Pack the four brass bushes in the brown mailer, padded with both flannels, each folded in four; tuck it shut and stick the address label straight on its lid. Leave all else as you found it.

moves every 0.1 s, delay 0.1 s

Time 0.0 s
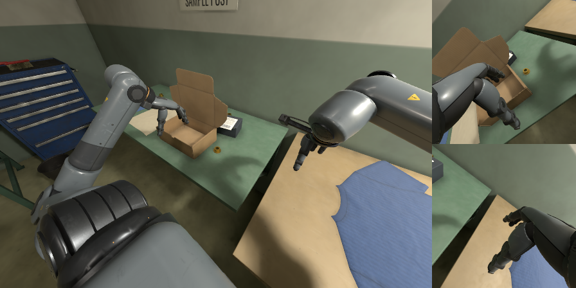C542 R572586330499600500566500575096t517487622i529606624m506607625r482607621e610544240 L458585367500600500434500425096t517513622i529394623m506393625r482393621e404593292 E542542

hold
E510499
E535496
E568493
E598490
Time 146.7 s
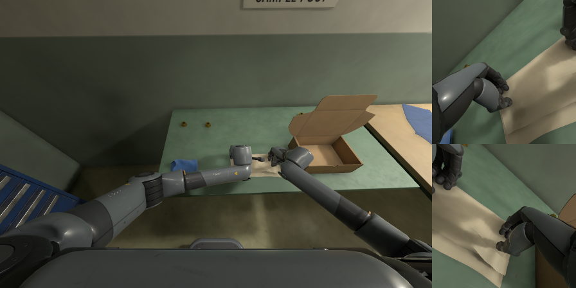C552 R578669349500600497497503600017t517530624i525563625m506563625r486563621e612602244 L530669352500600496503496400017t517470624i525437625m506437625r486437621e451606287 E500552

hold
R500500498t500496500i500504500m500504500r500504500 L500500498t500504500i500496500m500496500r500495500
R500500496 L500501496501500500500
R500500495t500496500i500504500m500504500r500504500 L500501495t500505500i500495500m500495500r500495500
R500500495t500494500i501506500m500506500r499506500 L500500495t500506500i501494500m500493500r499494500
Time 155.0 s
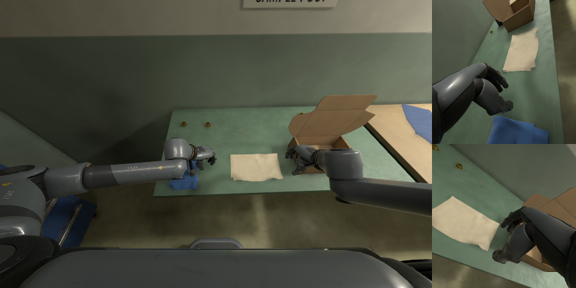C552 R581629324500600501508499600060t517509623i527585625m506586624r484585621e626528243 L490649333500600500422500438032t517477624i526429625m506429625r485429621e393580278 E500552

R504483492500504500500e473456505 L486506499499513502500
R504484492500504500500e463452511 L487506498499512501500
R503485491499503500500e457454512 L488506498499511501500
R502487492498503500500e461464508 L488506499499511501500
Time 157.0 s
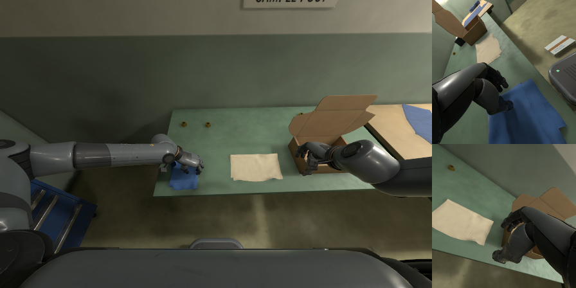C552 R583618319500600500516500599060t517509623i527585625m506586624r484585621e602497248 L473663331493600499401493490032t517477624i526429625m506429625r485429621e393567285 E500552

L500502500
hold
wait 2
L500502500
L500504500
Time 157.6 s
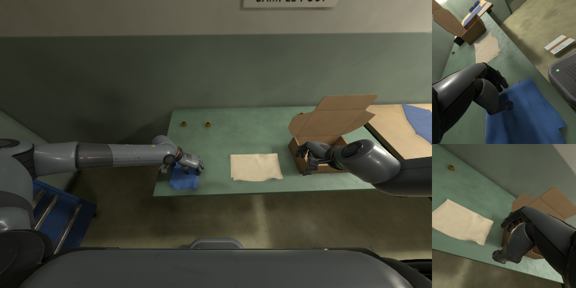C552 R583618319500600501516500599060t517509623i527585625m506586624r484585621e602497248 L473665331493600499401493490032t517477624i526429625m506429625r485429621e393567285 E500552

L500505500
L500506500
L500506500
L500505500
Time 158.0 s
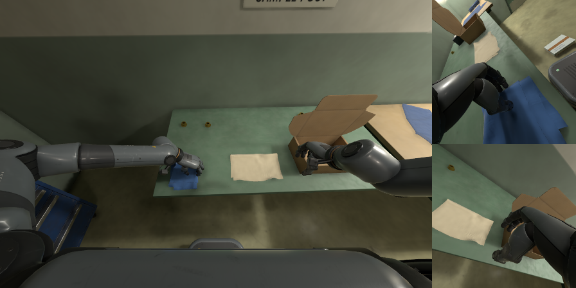C552 R583618319500600500516500599060t517509623i527585625m506586624r484585621e602497248 L473667331493600499401493490032t517477624i526429625m506429625r485429621e394568286 E500552

L500505500
L500506499
L500506499
L500500500
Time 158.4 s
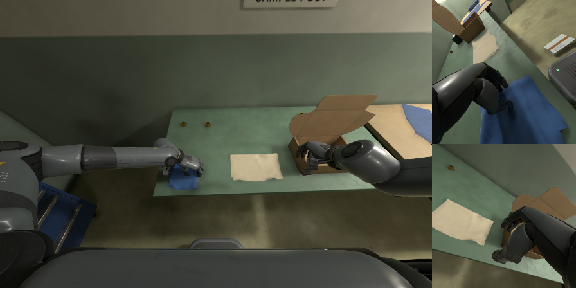C552 R583618319500600501516500599060t517509623i527585625m506586624r484585621e602497248 L473669331493600499401493490032t517477624i526429625m506429625r485429621e394569286 E500552

Lt500500499
hold
hold
hold
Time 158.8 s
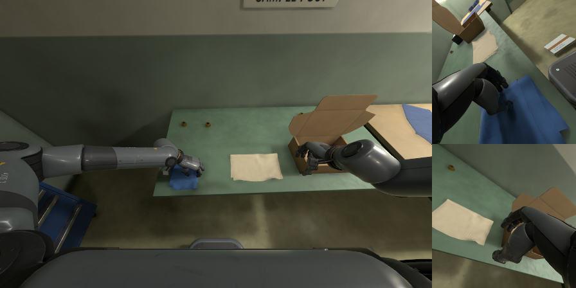C552 R583618319500600500516500599060t517509623i527585625m506586624r484585621e602497248 L473669331493600499401493490032t517477623i526429625m506429625r485429621e394569286 E500552

hold
Li500501500m500501500r500501500
Lt500496500i500505500m500505500r500505500
L499501500
Li500505500m500505500r500505500
L500502500t500497501i500505500m500505500r500505500
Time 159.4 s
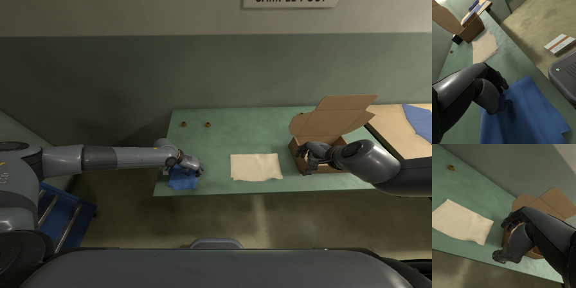C552 R583618319500600501516500599060t517509623i527585625m506586624r484585621e602497248 L473669331493600499401493490025t517474623i525434625m506433625r486433621e394569286 E500552

L500502500t500497501i500505500m500505500r500505500
Lt500496500i500505500m500505500r500505500
Lt500494500i500505500m500506500r500505500
Lt500493500i499505500m500506500r500505500
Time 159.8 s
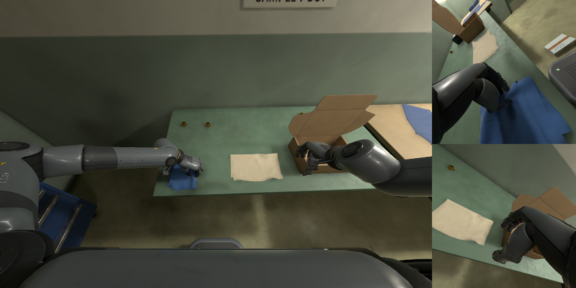C552 R583618319500600501516499599060t517509623i527585625m506586624r484585621e602497248 L473669331493600499401493490017t517472624i525439625m506438625r486438621e394570286 E500552

Li499506500m500506500r500505500
Lt500492499i499506499m500506499r500505500
Lt500490499i499507500m500507499r500505500
Lt500495499i499506500m500507499r500506500
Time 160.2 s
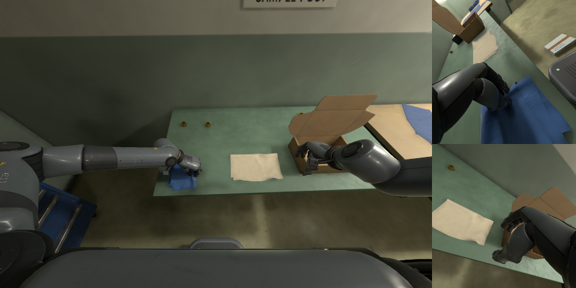C552 R583618319500600501516499599060t517509623i527585625m506586624r484585621e602497248 L473669331493600499401493490008t517468625i524445625m506443625r487444621e394570286 E500552

Lt500497499i499507499m500507499r500506500
L499502499m500507499r501506500
Lt501488497i499506498m500503498
Lt503474491i499512495m500506496
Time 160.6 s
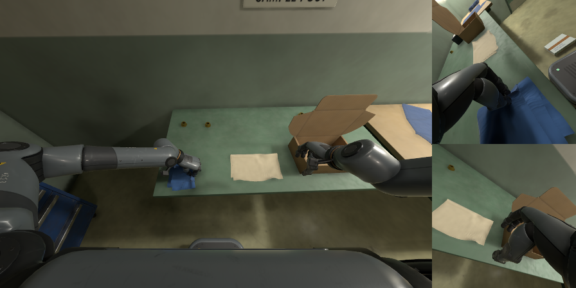C552 R583618319500600501516500599060t517509623i527585625m506586624r484585621e602497248 L473669331493600499401493490001t517467624i524450625m506449626r487451621e394569286 E500552

Lt505463484i498519491m500509494
Lt505463482i498521490
hold
Lt505463482m500508496
Li498522489
hold
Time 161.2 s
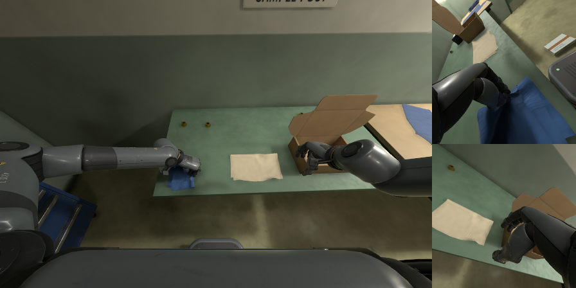C552 R583618319500600501516500599060t517509623i527585625m506586624r484585621e602497248 L473669331493600499401493490000t517463624i524449625m506451624r487453621e394569286 E500552

Li498523489
hold
L499498500
L498493500500500499500
L498487500501500498500
L497483500501500498500m500507496
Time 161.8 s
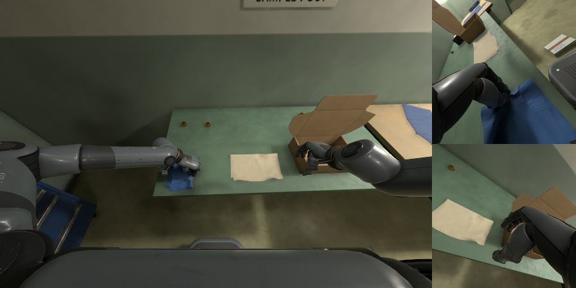C552 R583618319500600500516500599060t517509623i527585625m506586624r484585621e602497248 L472667331494600499401494490000t516462624i524449625m506453623r487453621e394569285 E500552

L496482500500500498500t506464482
L494481499500500497500
L493481499
L493482499500500498500
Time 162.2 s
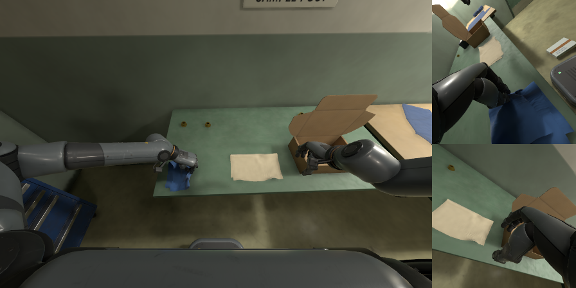C552 R583618319500600500516500599060t517509623i527585625m506586624r484585621e602497248 L470659331497600500401497490000t516462624i524449625m506453623r487453621e390564282 E500552

L494484499
L495487499500500499500
L497491499
L498496500500500499500
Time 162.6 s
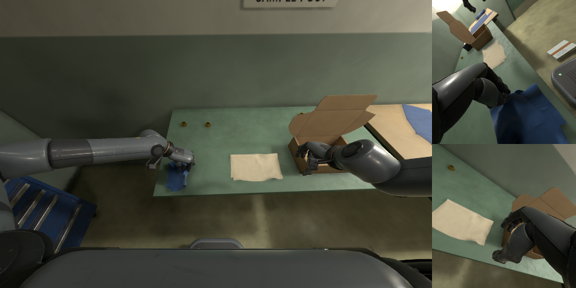C552 R583618319500600501516500599060t517509623i527585625m506586624r484585621e602497248 L468653330499600500400499490000t516462624i524449625m506453623r487453621e387560279 E500552

hold
hold
hold
L500499500
L500495500
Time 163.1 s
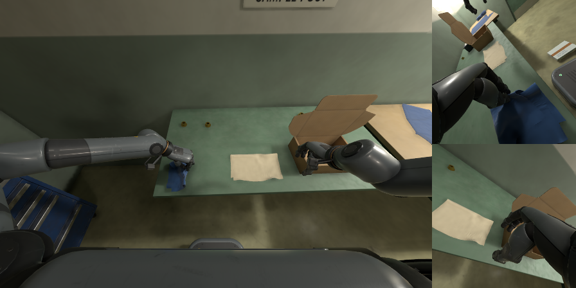C552 R583618319500600500516500599060t517509623i527585625m506586624r484585621e602497248 L468652330500600500400500490000t516462624i524449625m506453623r487453621e387559278 E500552

L499491500
L497487500
L497485500
L497483500
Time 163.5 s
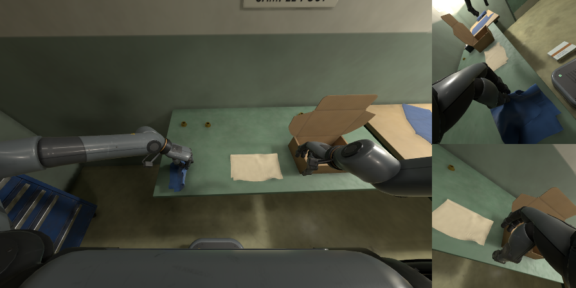C552 R583618319500600500516500599060t517509623i527585625m506586624r484585621e602497248 L467648331500600500400500490000t516462624i524449625m506453623r487453621e386558277 E500552

L497482500
L498483500499500500500e498488498
L498485500
L498486500
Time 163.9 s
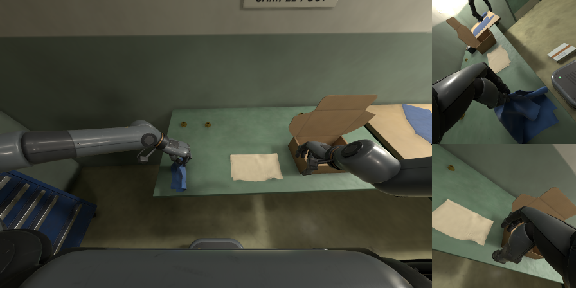C552 R583618319500600501516500599060t517509623i527585625m506586624r484585621e602497248 L466640331500600500400500490000t516462624i524449625m506453623r487453621e384553276 E500552

L498489499
L499494500
L499498500
hold
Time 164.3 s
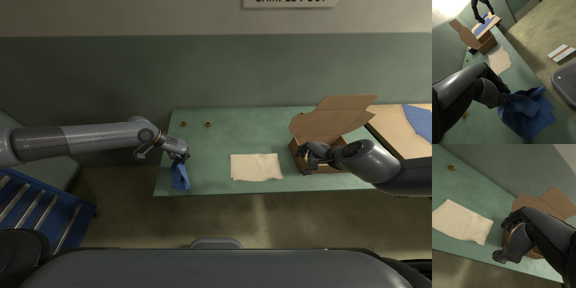C552 R583617319500600501516500599060t517509623i527585625m506586624r484585621e602497248 L465636331500600500400500490000t516462624i524449625m506453623r487453621e384550274 E500552

L500500500
hold
hold
hold
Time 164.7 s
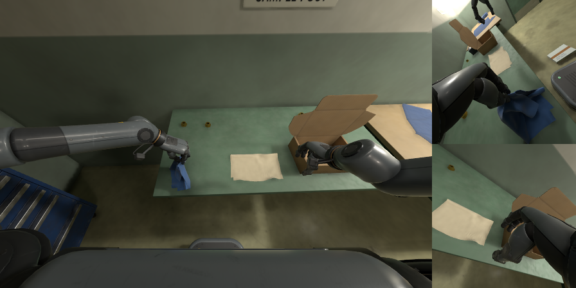C552 R583618319500600501516500599060t517509623i527585625m506586624r484585621e602497248 L465636330500600500400500490000t516462624i524449625m506453623r487453621e384550274 E500552

hold
hold
hold
hold
L501504500
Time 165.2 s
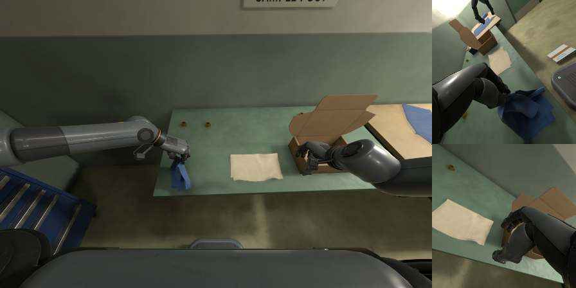C552 R583618319500600500516500599060t517509623i527585625m506586624r484585621e602497248 L465636330500600500400500490000t516462624i524449625m506453623r487453621e384550274 E500552

L502509500
L502511500
L502511500
L502513500
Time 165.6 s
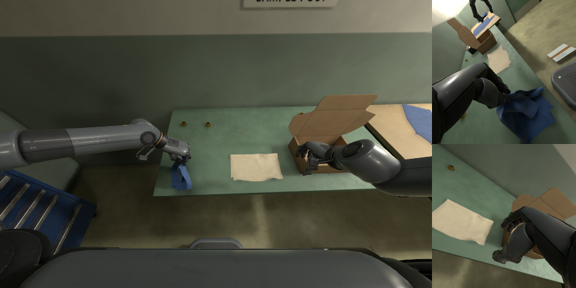C552 R583618319500600500516500599060t517509623i527585625m506586624r484585621e602497248 L466640331500600500400500490000t516462624i524449625m506453623r487453621e384552275 E500552

L502514500
L503515500501500500500
L503516500
L504517499
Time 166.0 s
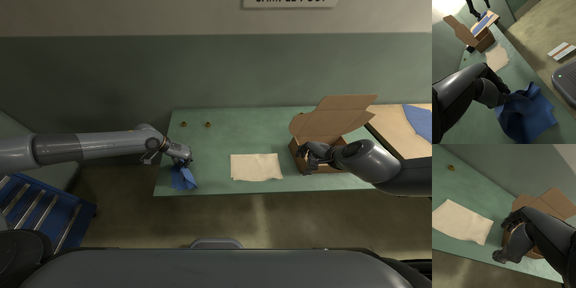C552 R583617319500600501516500599060t517509623i527585625m506586624r484585621e602497248 L467646331500600500400500490000t516462624i524449625m506453623r487453621e385556277 E500552

L504517500
L505517501500500501500
L506517500e507509508
L507517500500500501500e508508509
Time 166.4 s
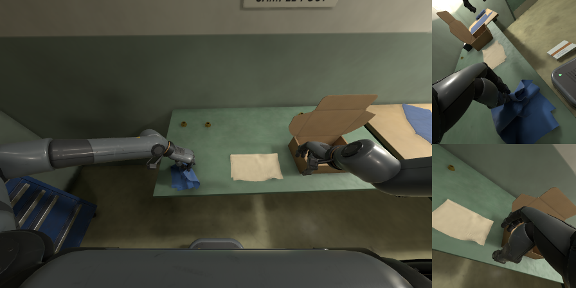C552 R583618319500600501516500599060t517509623i527585625m506586624r484585621e602497248 L469654331499600500400499490000t516462624i524449625m506453623r487453621e387560279 E500552

L507515501500500502500
L507514501
L507513500500500501500
L506512500500500501500
